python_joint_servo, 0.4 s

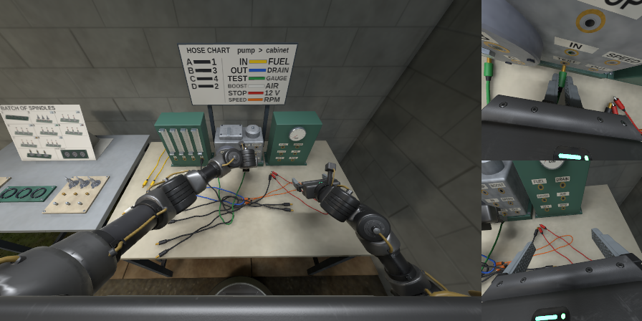R joints 4 32 -17 134 -23 -77 49, 504 -275 189, 81 -2 -58, 7 -99 14, 110. L joints 52 -6 -60 51 -27 -62 84, 691 -23 58, 56 1 -83, 2 -100 0, 13. Torso joints 873. Base. Head 0 48. Camera 129 0 717, 67 0 -74, 0 -100 0
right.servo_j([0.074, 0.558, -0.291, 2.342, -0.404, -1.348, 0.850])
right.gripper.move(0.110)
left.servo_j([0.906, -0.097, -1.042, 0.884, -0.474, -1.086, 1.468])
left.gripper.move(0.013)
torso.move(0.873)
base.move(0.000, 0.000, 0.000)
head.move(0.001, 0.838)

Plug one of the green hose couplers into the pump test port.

right.servo_j([0.076, 0.557, -0.290, 2.339, -0.405, -1.346, 0.850])
left.servo_j([0.929, -0.119, -1.043, 0.811, -0.456, -1.044, 1.445])
left.gripper.move(0.000)
